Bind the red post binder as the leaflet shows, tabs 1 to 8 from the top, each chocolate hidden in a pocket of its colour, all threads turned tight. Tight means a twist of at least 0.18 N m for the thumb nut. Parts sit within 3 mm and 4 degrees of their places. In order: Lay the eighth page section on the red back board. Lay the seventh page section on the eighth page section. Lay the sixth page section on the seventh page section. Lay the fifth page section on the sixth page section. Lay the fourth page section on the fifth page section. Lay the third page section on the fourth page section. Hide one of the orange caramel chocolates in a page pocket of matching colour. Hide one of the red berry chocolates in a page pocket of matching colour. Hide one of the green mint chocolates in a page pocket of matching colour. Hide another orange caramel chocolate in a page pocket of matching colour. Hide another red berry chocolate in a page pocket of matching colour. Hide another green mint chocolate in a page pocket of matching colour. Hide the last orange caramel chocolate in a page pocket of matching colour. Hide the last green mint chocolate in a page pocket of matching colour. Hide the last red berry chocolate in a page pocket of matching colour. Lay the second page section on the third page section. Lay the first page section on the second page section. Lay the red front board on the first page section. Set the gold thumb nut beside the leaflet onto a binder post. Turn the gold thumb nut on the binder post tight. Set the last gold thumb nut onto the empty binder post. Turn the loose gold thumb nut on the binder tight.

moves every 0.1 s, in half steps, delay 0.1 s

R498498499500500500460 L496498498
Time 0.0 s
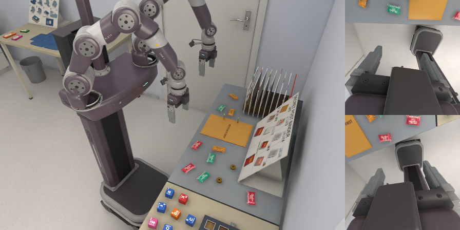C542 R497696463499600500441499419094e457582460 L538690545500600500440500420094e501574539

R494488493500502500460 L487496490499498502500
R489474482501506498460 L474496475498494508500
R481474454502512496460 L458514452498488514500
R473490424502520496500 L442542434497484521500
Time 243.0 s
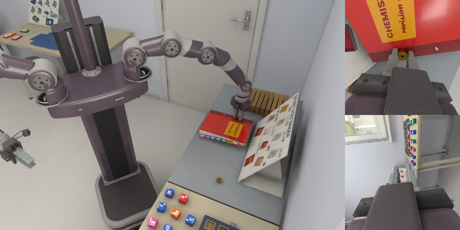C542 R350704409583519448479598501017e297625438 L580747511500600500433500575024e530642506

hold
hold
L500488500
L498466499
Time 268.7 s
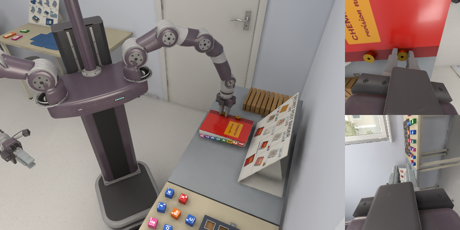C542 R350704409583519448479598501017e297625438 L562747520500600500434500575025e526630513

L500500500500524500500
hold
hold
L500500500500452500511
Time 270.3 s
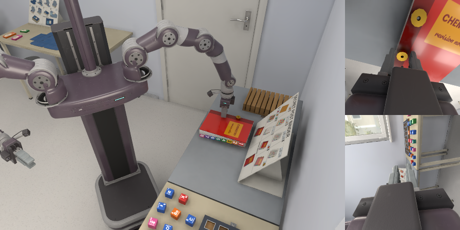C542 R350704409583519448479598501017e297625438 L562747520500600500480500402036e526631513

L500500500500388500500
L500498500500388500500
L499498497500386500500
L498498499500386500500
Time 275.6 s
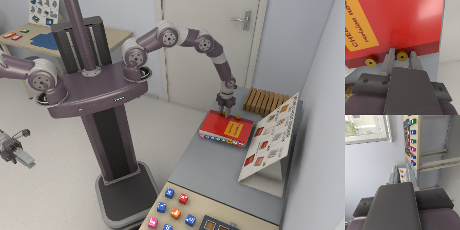C542 R350704409583519448479598501017e297625438 L562747520500600500430500571036e526631513

L498498499500388500500
L499498497500386500500
L501498498500388500500
L500500500500386500500
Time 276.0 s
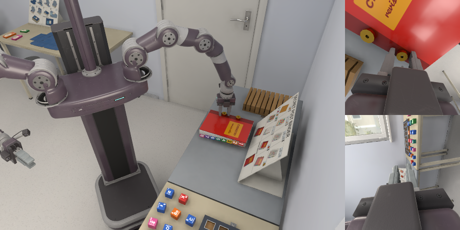C542 R350704409583519448479598501017e297625438 L562747520500600500400500494036e526631513

L500500500500386500500
L500498500500386500500
L500498500500386500500
L498498499499386502500
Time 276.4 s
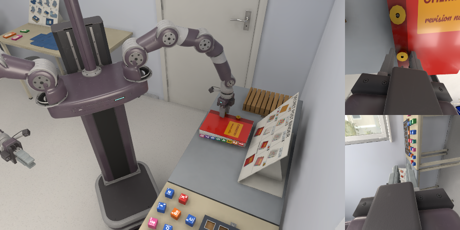C542 R350704409583519448479598501017e297625438 L562747520501600500440501420036e526631513

L498498499499388502500
L500498500500388500500
L500500500500386500500
L500500500500388500500
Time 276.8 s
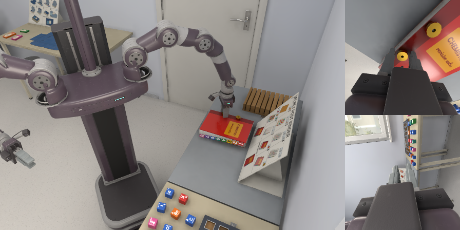C542 R350704409583519448479598501017e297625438 L562747520500600500522500402036e526631513

L500498500500386500500
L499498497500388500500
L499498497500388500500
L500498500500388500500
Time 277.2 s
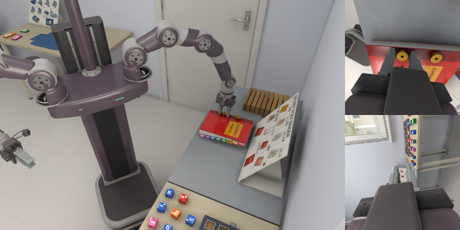C542 R350704409583519448479598501017e297625438 L562747520500600500589500454036e526631513

L500498500500386500500
L500500500500386500500
L498500499500388500500
L498498499500388500500
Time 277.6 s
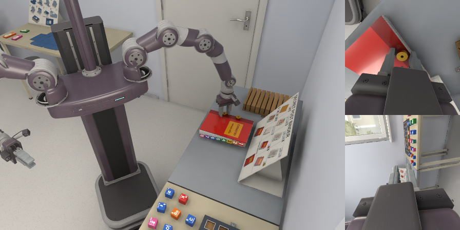C542 R350704409583519448479598501017e297625438 L562747520500600500593500538036e526631513

L500498500500386500500
L500498500500388500500
L500500500500394500500
L500500500500434500500
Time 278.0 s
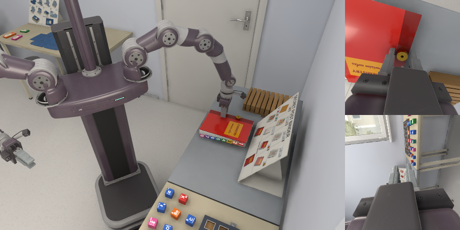C542 R350704409583519448479598501017e297625438 L562747520500600500532500595036e526631513

hold
hold
hold
L498498499501548498480
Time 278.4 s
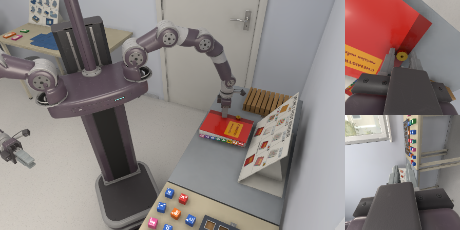C542 R350704409583519448479598501017e297625438 L562747520500600500514500599036e526631513

L498498499501596498500
L500498500500612500500
L500498500500612500500
L501498498500612500500
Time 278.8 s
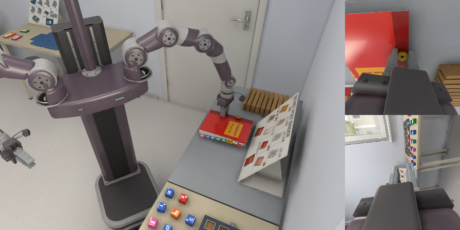C542 R350704409583519448479598501017e297625438 L562747520500600500573500568024e526631513

L501498498500612500500
L500498500501614498500
L500498500501612498500
L500498500500612500500
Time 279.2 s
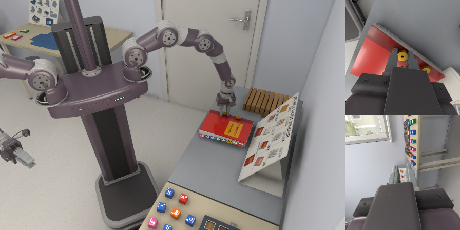C542 R350704409583519448479598501017e297625438 L562747520500600500599500489024e526631513

L500498500500612500500
L500498500500614500500
L500498500501614498500
L500498500501614498500
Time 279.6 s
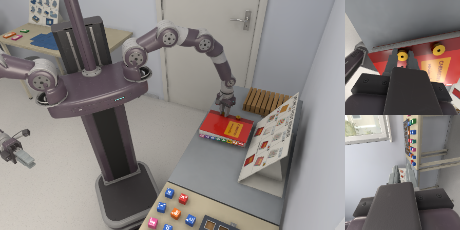C542 R350704409583519448479598501017e297625438 L562747520500600500556500417024e526631513

L500498500500614500500
L500498500500612500500
L500498500500612500500
L500498500501612498500
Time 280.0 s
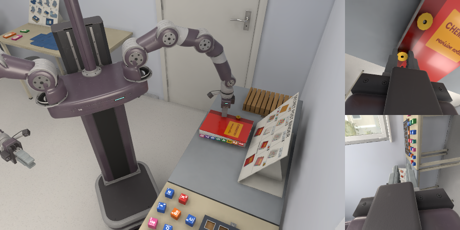C542 R350704409583519448479598501017e297625438 L562747520500600500473500404024e526631513

L500498500501614498500
L500498500500614500500
L500498500502614501500
L500498500501612498490
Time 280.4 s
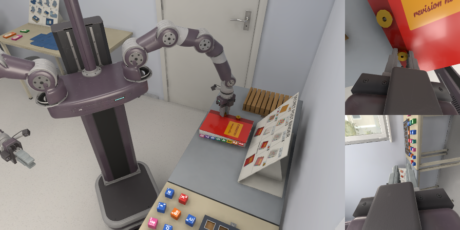C542 R350704409583519448479598501017e297625438 L562747520500600500409500458024e526631513

L500498500501614498500
L500498500500614500500
L500498500501608498500
L500498500500496500500
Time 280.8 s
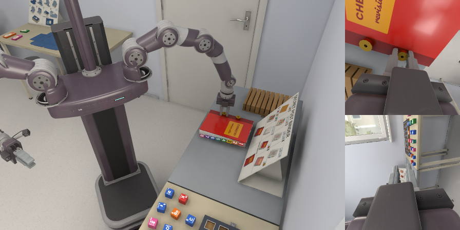C542 R350704409583519448479598501017e297625438 L562747520500600500409500541023e526631513

hold
hold
hold
hold
L500498500500512500500
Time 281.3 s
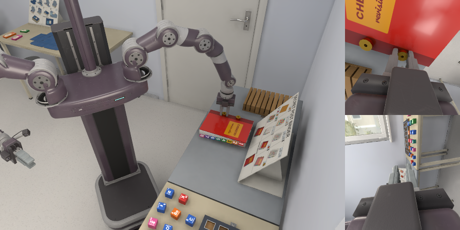C542 R350704409583519448479598501017e297625438 L562747520500600500405500530023e526631513

L500498500500526500500
L500498500500536500500
L500498500500496500500
hold
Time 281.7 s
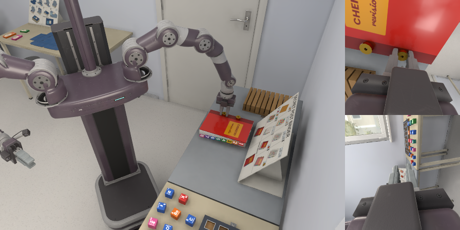C542 R350704409583519448479598501017e297625438 L562747520500600500410500544023e526631513

hold
hold
hold
L498498499500498500527
hold
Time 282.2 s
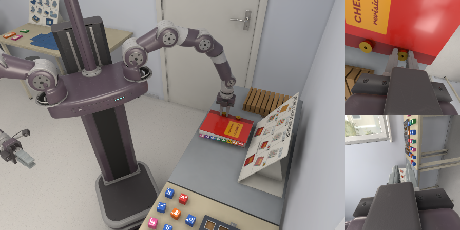C542 R350704409583519448479598501017e297625438 L562747521500600500407500537023e526631513

hold
hold
L500498500
L500480500
L501458498
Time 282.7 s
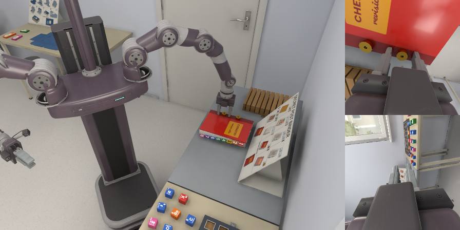C542 R350704409583519448479598501017e297625438 L562747521500600500407500537050e526631513

L499434497
L498418499
L500410500
L500412500
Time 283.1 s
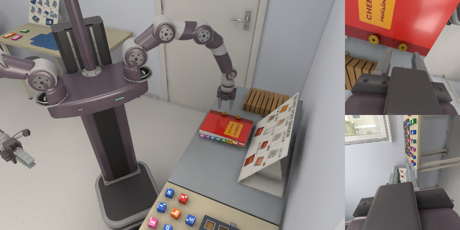C542 R350704409583519448479598501017e297625438 L562733520500600500407500536050e524619513

L500428500
L498450499
L500472500
hold
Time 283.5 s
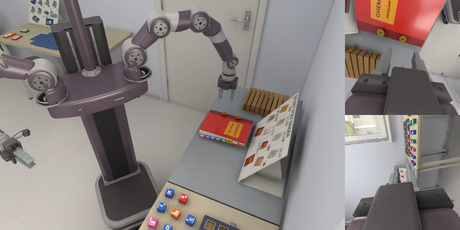C542 R350704409583519448479598501017e297625438 L562718520500600500407500536050e520606512

hold
hold
hold
hold
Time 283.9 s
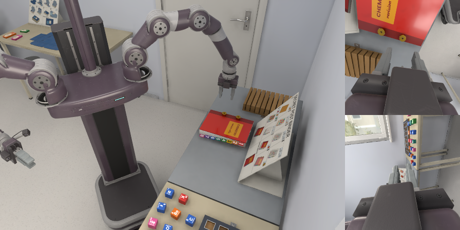C542 R350704409583519448479598501017e297625438 L562717521500600500407500536050e520605512

hold
hold
hold
hold
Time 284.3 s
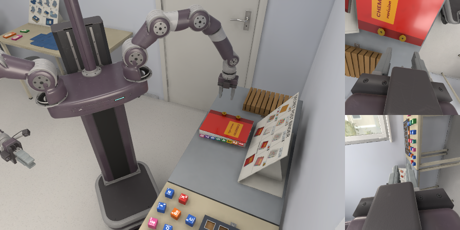C542 R350704409583519448479598501017e297625438 L562717521500600500407500536050e520605512

hold
hold
hold
hold
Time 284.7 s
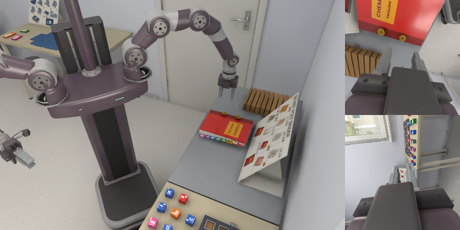C542 R350704409583519448479598501017e297625438 L562717521500600500407500536050e520605512

done
